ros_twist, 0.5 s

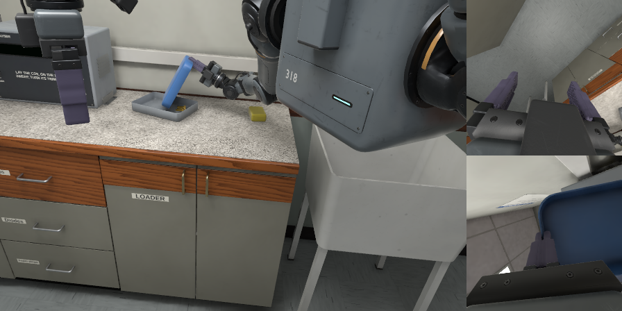R -2 -880 1078, 66 -61 45, 45 -16 -88, 2. L 456 -82 1239, 0 0 -100, 0 -100 0, 94. Base. Camera 454 409 1417, -41 -77 -50, -90 43 6

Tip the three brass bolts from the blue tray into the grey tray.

right_twist: {linear: {x: -0.008, y: 0.002, z: -0.006}, angular: {x: -0.03, y: -0.04, z: 0.00}}
right_gripper: {position: 0.000}
left_twist: {linear: {x: 0.000, y: 0.000, z: 0.000}, angular: {x: 0.00, y: 0.00, z: 0.00}}
left_gripper: {position: 0.094}
cmd_vel: {linear: {x: 0.000, y: 0.000}, angular: {z: 0.000}}
